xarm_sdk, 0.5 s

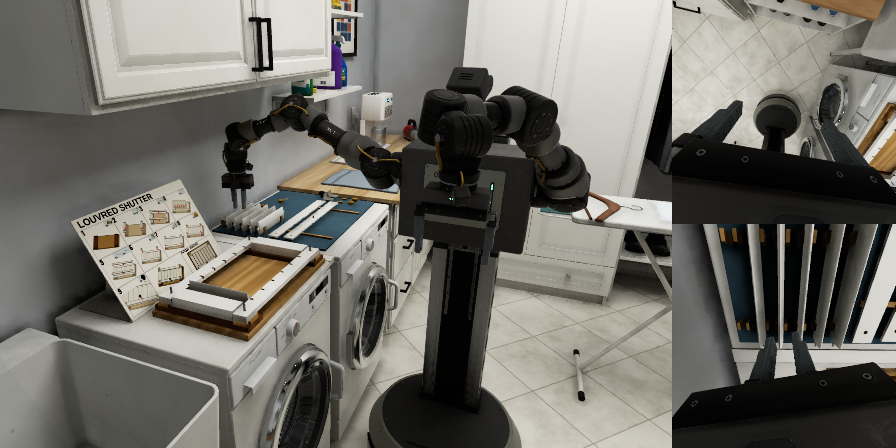R 3 -841 106, 1 0 -100, -27 96 0, 23. L 605 59 336, 0 0 -100, 0 -100 0, 110. Base. Camera 1396 180 692, -85 -38 -37, -41 91 0
right.set_servo_cartesian([2.5, -841.1, 105.5, 180.0, 0.4, -164.4])
right.set_gripper_position(175)
left.set_servo_cartesian([604.7, 59.3, 335.9, 180.0, 0.0, 0.0])
left.set_gripper_position(850)
base.move(0.0, 0.0, 0.0)

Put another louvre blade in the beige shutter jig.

right.set_servo_cartesian([-82.6, -882.6, 105.1, 179.9, 0.2, -177.3])
left.set_servo_cartesian([605.1, 59.4, 335.7, 180.0, 0.0, 0.0])
